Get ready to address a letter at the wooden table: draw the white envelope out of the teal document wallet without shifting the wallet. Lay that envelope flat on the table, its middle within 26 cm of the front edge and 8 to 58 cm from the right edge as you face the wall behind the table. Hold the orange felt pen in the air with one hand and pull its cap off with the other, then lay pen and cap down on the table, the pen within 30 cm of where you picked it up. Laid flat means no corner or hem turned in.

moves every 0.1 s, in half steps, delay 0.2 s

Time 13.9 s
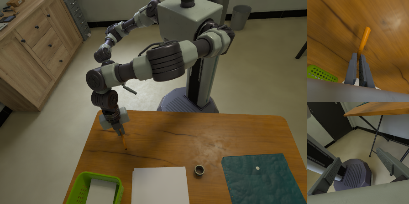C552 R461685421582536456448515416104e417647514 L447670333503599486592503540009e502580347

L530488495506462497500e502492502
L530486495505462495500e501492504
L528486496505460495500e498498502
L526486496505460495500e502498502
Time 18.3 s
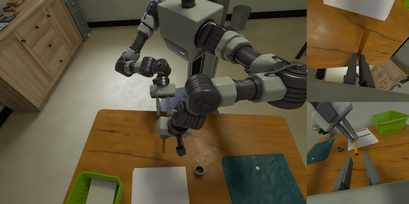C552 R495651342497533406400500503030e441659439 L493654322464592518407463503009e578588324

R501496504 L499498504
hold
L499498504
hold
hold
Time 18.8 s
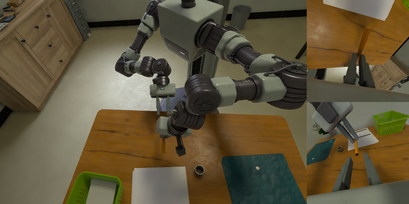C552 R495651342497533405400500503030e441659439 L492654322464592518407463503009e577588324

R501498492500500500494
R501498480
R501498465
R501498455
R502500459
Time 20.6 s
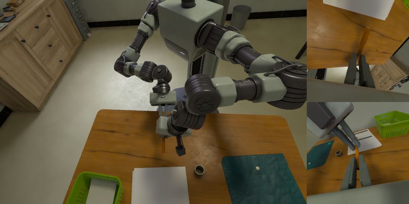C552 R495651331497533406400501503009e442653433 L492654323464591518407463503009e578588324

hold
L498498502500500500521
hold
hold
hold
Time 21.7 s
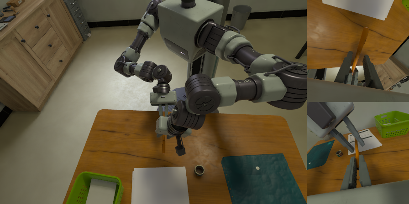C552 R495651331497533406400500503009e442653433 L492654323463591518407462503030e578588324

L516472497498498500500
L529462493498494502500
L547468489501486504500e551500514
L563490488501476508500e576524518
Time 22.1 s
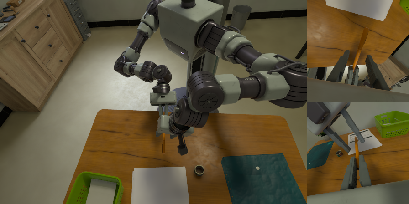C552 R495651331497533406400500503009e442653433 L494650322463591517407462502050e579587325

L575512488502468510500
L583522487500466510500
L583522485500464510500
R498498502 L583522485500462512500
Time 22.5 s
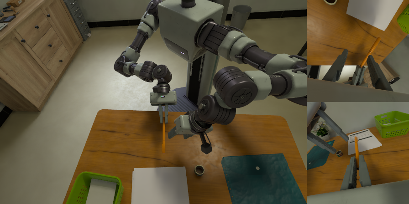C552 R495651331497533406400500503009e442653433 L506649319456589511410458488054e594593329

L583522485502462512500
L587524484502464510500
L586524482501462506500e564560559
L582522479502462502500e555532556
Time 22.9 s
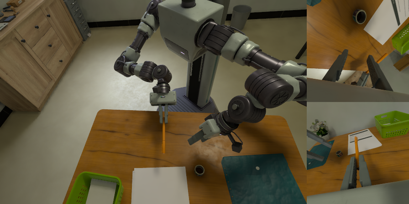C552 R495651331497533406400500503009e442653434 L523654315447585499421450465054e613610338

L579522477503462495500e546506547
L573520476505462491500e534490535
L569522477506462489500e524480525
L563520478508464485500e514468512
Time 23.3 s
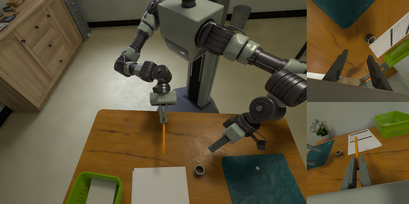C552 R495651331497533406400500503009e442653434 L542660310449584485436450442054e624619349

R503498504 L557518479507466483500e507460503
R507500505500496502500e504500497 L553516479509468480500e497454492
R517504507500488502500e507510503 L549514478511468478500e488446486
R530508509502482502500e509516505 L546512481511470478500e480442479
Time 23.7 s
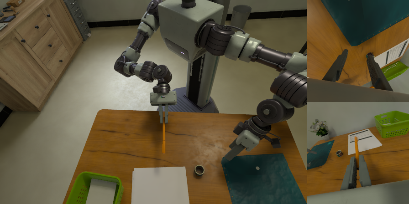C552 R495651331497533406400500503009e442653434 L555664305463590478448460424054e628613353

R538510512504476499500 L542512483510472476500e472442474
R547510515504470501500 L540510484511474478500e470444474
R549512516504468501500e502502500 L538512486511474478500e467450473
R551514516504468501500e504500497 L536510486509474478500e463456473
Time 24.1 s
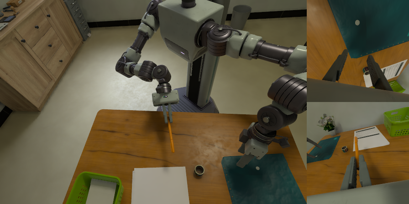C552 R502653332510535407401499489009e443655434 L564667301482596480460474412054e625602350

R551514516506468501500e501494496 L537510488509476478500e461460472
R551514518506466501500 L537510488509476478500e457464470
R552512520504466501500 L537508488509476480500e453464471
R552514520505466503500 L539508488511474480500e449468470
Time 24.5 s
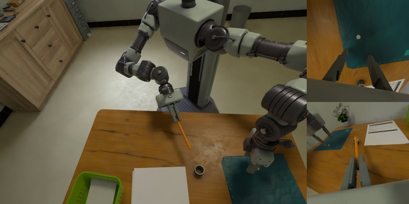C552 R511656335528538412405499469009e443655434 L571669298497599484472484405054e618592345

R554514522505464503500 L540508486511472478500e444470468
R552514522506466501500 L541510487511474478500e438470467
R544512519506470501500 L533508491509478480500e439468473
R533508517504478501500 L525504492506484485500e446470480
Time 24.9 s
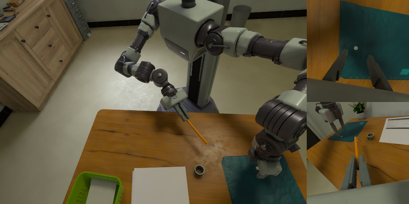C552 R523660339550542424417499444009e443653432 L579672294516599495491496400054e609585339

R522504513502486500500 L515500496503490491500e461480486
R513502508500492500500 L510498498501494496500e476488492
hold
hold
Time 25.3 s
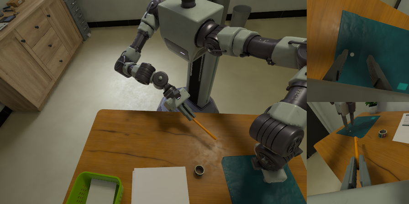C552 R529662341559544433425500434009e444651430 L584673292525597501501501400054e598579335

L501498504
hold
L501500504
L503506504
L503512506e493500497
L503520506e491502495
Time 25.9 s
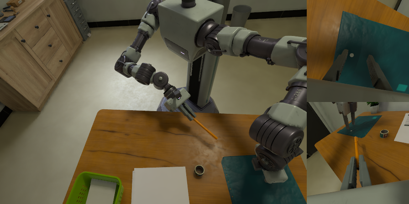C552 R530662342560544434426500433009e444651430 L584673292526597502503501400054e597578335

L503524506e491502495
L503524506e491504493
L503516504498500500491e491500495
L501510508
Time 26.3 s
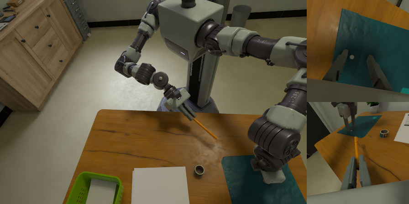C552 R530662342560544434426500433009e444651430 L585676292526597502503501400054e597579334

L502512512500500500490
L502512512502500500490
L502512514502500500490e498500500
L503512516500500500490e498498500
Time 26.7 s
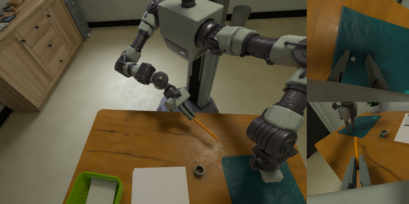C552 R530662342560544434426500433009e444651430 L585679293526597501503500400044e596578334

L501512516500500502490
L502510512
R500498502 L501508506502500500514
L500506500
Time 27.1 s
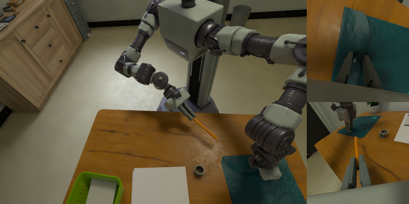C552 R529662342560544434426500433009e444651430 L585680295526597501503500400026e597577335

L501502492500500500528
L500498486492500501500
L502494486488500500500
L501490494
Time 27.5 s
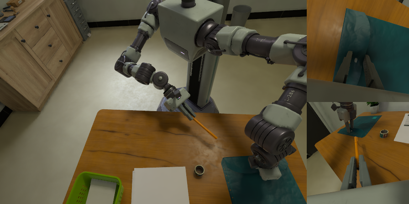C552 R529662342560544434426500433009e444651430 L585679295526597501503500400036e596577334

L502486498496500501460
L499474494501500508460
L496468486504500515460
L492480477507500521460
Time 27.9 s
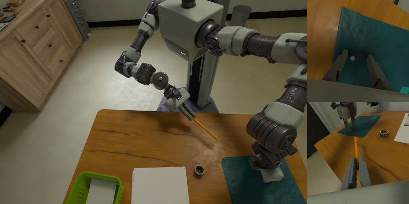C552 R530662342560544434426500433009e444651430 L585678292526596496503496400054e597575336

L492498473508500525500
L490508475508500525500
L493508479507500521500
L494504487504500515500
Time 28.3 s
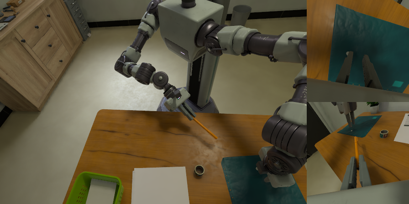C552 R529661342560544434426500433009e444651430 L584674288515599500503500400027e599576336

L495502493502500510500
L498500498501500504500
L500498502
hold
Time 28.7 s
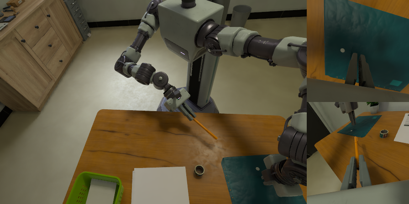C552 R529662342560544434426500433009e444651430 L582676284500600505503505400007e599580335

hold
L501508506
L499518508
L499528508
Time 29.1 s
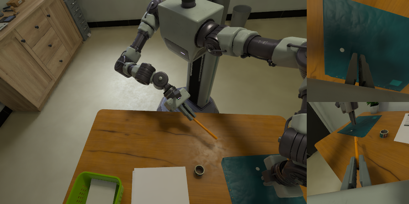C552 R529662342560544434426500433009e444651430 L582676284500600505503505400007e599580335

L499530506
L499528506
L499520506500500500511
L500520510
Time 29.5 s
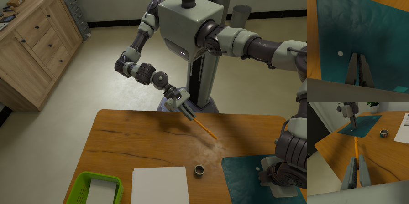C552 R529662342560544434426500433009e444651430 L582681284500600505503505400006e600583334

L501518516502500502522
L501516518
L499516520504500501526
L500514522
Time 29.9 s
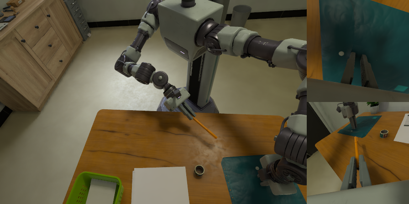C552 R529661342560544433426500433009e444651430 L582681286500600504503504400018e601583334

L499516520504500501525
L499516520506500501500
L500514522506500501517
L501516518508502501500
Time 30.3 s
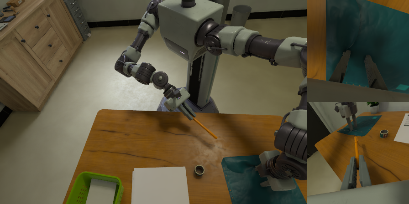C552 R529662342560544433426500433009e444651430 L581680288500600504503504400041e603582336

L503514516512502500509
L501508518520500501500
L501502518527500502518
L501496520529500502500
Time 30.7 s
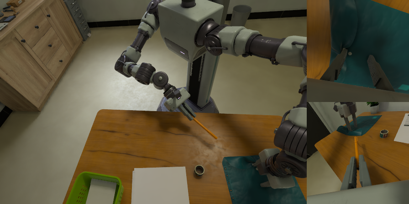C552 R529662342560544434426500433009e444651430 L581678290500600506503506400061e604581337

L501494522526500500527
L500496522518500501500
L501500520
L501506516
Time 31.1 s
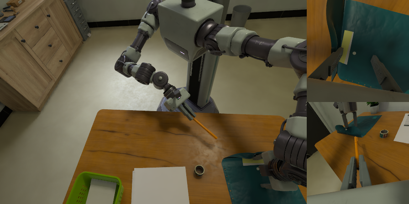C552 R529661342560544433426500433009e444651430 L581675293500598521503521402085e595580333

hold
hold
hold
L502508512
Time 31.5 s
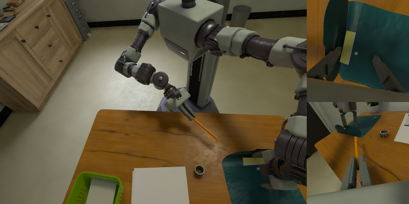C552 R530662342560544434426500433009e444651430 L581674293499598522503522402091e596579333

hold
L502506514502502500513
L503506520498500500500
L501508522492500499500e535500519
L503514518486500498500e540498524
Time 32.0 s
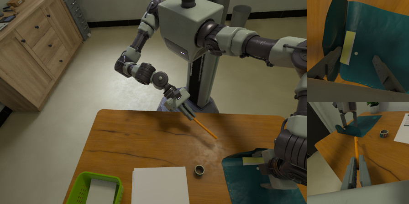C552 R529662342560544434426500433009e444651430 L581674294500598521503521402092e596579334

L502520512482500499500e540502524
L502520510482500501500
L502516510488500500500
hold
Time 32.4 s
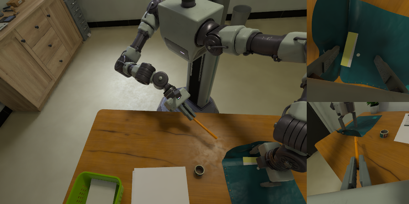C552 R529662342560544434426500433009e444651430 L581676296500600508503508400103e606578340

hold
L501508508504500499500
hold
hold
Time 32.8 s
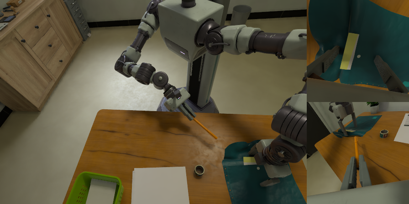C552 R529662342560544434426500433009e444651430 L581677296500600501503501400104e609578342

hold
Re491486497
Re483472495
Re481468495
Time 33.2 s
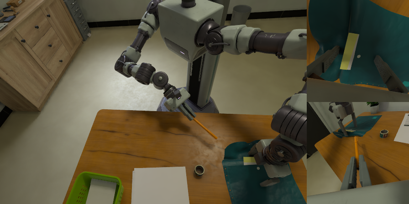C552 R529662342560544434426500433009e444651430 L581677296500600500503500400104e610578342

R506498497e491472491
R512500488e502478486
R526502476500502500500e522486474
R537504464
